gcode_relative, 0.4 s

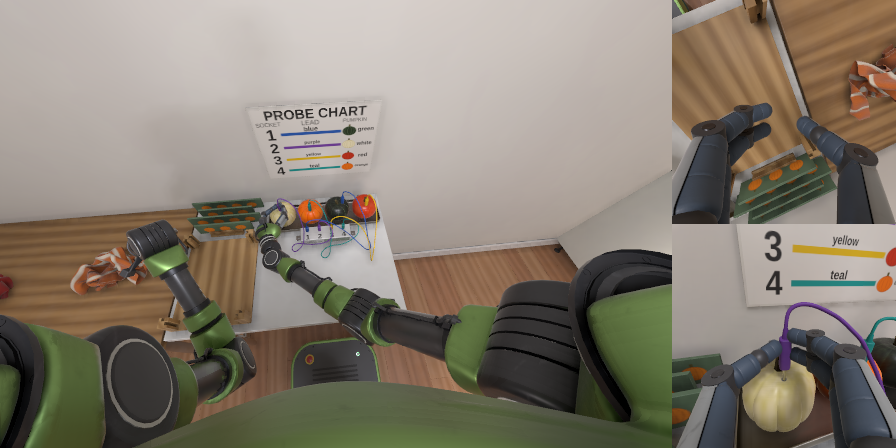R 649 170 995, 97 -25 -3, -25 -96 11, 5, tips 0 -10 144, 12 12 146, -12 12 147. L 419 493 1044, 0 20 -98, 45 88 18, 26, tips 0 22 145, 12 -21 147, -12 -21 147. Base. Camera 101 -5 1702, 54 -5 -84, -10 -100 0

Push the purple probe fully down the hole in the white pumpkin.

T1 G91 G1 X-0.9 Y0.0 Z-12.0 A0.0 B0.0 C0.0 S0.0
T1 M100 (middle) 0.0 1.0 0.0
